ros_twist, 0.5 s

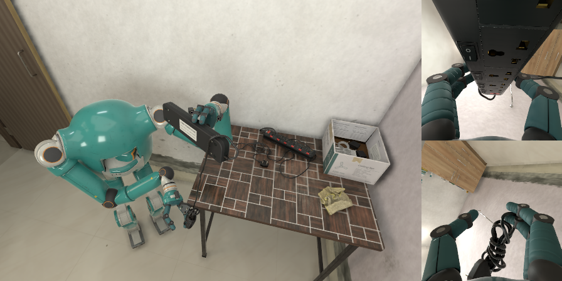R 518 114 62, 93 -18 -32, -1 86 -50, 47, tips 0 -33 145, 12 33 147, -12 30 146. L 508 227 521, 65 -73 20, 15 -14 -98, 62, tips 0 43 145, 12 -36 146, -12 -36 147. Camera 977 -9 972, -63 37 -68, 51 86 0

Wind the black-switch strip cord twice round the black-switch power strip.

right_twist: {linear: {x: -0.009, y: -0.008, z: -0.004}, angular: {x: 0.00, y: 0.00, z: 0.00}}
right_gripper: {position: 0.048}
right_thumb: {thumb_x: 0.000, thumb_y: 0.000, thumb_z: 0.000}
right_index: {index_x: 0.000, index_y: -0.002, index_z: 0.000}
right_middle: {middle_x: 0.000, middle_y: 0.000, middle_z: 0.000}
left_twist: {linear: {x: 0.000, y: 0.000, z: 0.000}, angular: {x: 0.00, y: 0.00, z: 0.00}}
left_gripper: {position: 0.047}
left_thumb: {thumb_x: 0.000, thumb_y: 0.000, thumb_z: 0.000}
left_index: {index_x: 0.000, index_y: -0.002, index_z: 0.000}
left_middle: {middle_x: 0.000, middle_y: 0.000, middle_z: 0.000}
